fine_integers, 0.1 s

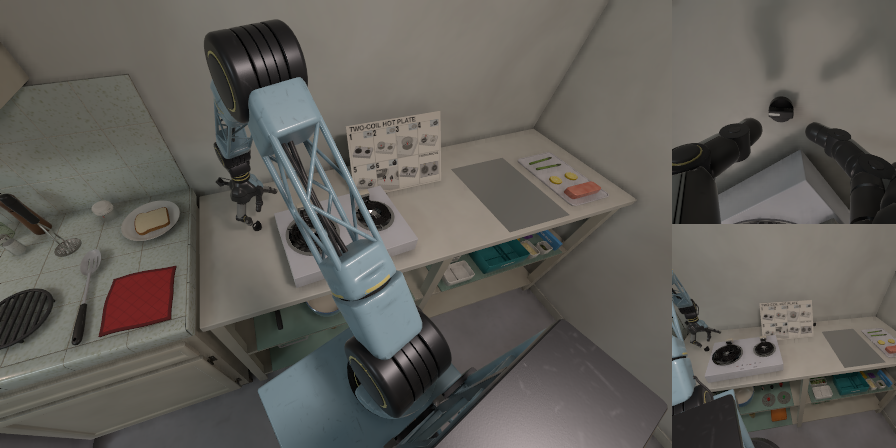R 758 33 78, 1 0 -100, 63 -77 0, 45, tips 0 -35 176, 30 125 157, 0 33 178, -30 125 157. Camera 5 160 841, 54 -36 -76, -55 -83 0
75763,3294,7805,29559,10587,121,4549,0,-3539,17593,3034,12478,15670,0,3339,17791,-3034,12475,15676

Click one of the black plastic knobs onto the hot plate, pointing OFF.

75734,3343,7243,29589,10533,113,4553,0,-3601,17581,3034,12429,15675,0,3374,17798,-3034,12429,15679
